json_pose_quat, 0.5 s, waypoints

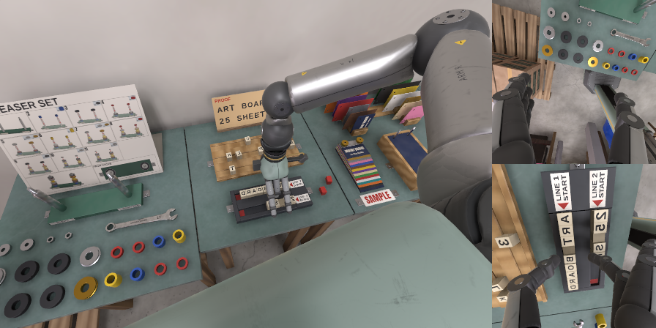R 401 -232 884, -8 1 -100, -98 16 8, 43, tips 0 -31 145, 23 101 131, 0 30 146, -23 101 130. L 347 444 1176, 0 0 -100, 0 -100 0, 126, tips 0 76 145, 23 -74 147, 0 -74 147, -23 -74 147. Base. Head -23 56. Camera 119 -27 1509, 51 -22 -83, -39 -92 0
{"right": {"position": [0.401, -0.232, 0.884], "rotation": [0.029, 0.646, -0.762, -0.030], "gripper": 0.043, "thumb": [0.000, -0.031, 0.145], "index": [0.023, 0.101, 0.131], "middle": [0.000, 0.030, 0.146], "ring": [-0.023, 0.101, 0.130]}, "left": {"position": [0.347, 0.444, 1.176], "rotation": [0.001, 1.000, -0.001, -0.001], "gripper": 0.126, "thumb": [0.000, 0.076, 0.145], "index": [0.023, -0.074, 0.147], "middle": [0.000, -0.074, 0.147], "ring": [-0.023, -0.074, 0.147]}, "base": [0.000, 0.000, 0.000], "head": [-0.402, 0.978]}

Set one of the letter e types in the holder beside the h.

{"right": {"position": [0.581, -0.312, 0.882], "rotation": [0.028, 0.646, -0.763, -0.029], "gripper": 0.044, "thumb": [0.000, -0.032, 0.145], "index": [0.023, 0.102, 0.129], "middle": [0.000, 0.029, 0.146], "ring": [-0.023, 0.102, 0.129]}, "left": {"position": [0.347, 0.444, 1.177]}, "head": [-0.400, 0.977]}
